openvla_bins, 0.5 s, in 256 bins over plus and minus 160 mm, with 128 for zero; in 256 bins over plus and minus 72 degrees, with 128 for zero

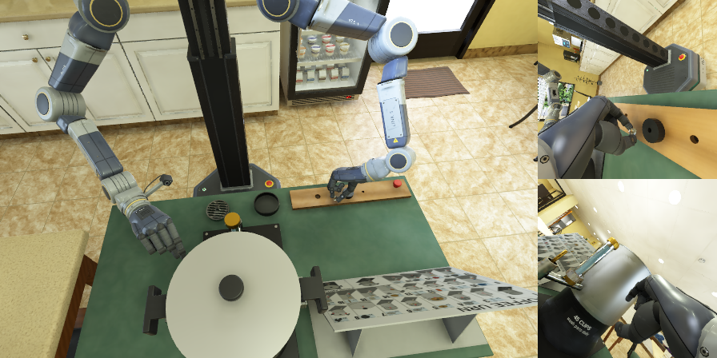R -207 173 647, 48 87 11, 52 -18 -84, 27, tips 15 18 124, 15 76 125, 6 43 74, -10 40 66, -22 39 60. L 217 55 909, -27 82 51, 79 49 -37, 2, tips 15 -33 125, 16 -57 126, 6 -44 69, -10 -41 61, -21 -40 55. Base. Camera 807, -2 -59 -81

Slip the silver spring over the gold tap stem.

128 128 128 128 128 128 70 128 128 128 128 128 128 128 128 128 128 128 128 128 128 128 82 127 89 128 119 115 2 128 128 128 128 128 128 128 128 128 128 128 128 128 128 128 128 128 128
